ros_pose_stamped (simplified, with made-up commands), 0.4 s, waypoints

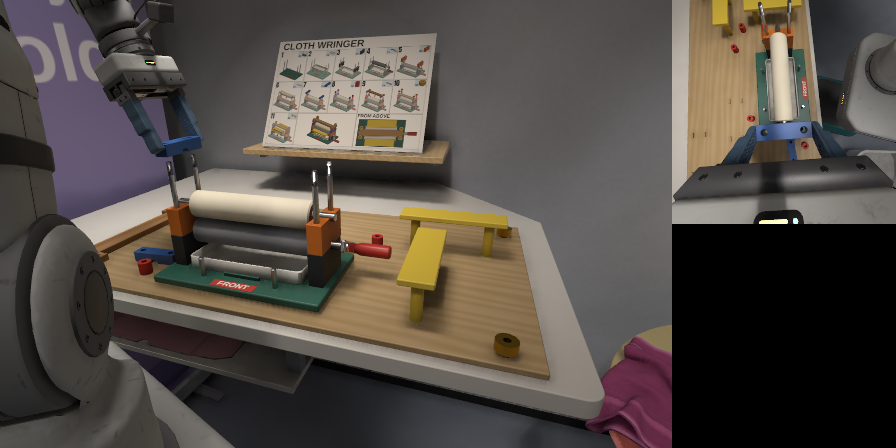R 347 266 214, 12 -41 -91, -95 -32 2, 75. Camera 41 -282 299, 73 58 -36, 62 -79 -2
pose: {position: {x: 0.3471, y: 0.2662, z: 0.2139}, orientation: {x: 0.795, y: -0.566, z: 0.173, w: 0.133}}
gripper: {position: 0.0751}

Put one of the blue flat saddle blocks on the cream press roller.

pose: {position: {x: 0.3470, y: 0.2661, z: 0.1898}, orientation: {x: 0.796, y: -0.565, z: 0.173, w: 0.132}}
gripper: {position: 0.0648}
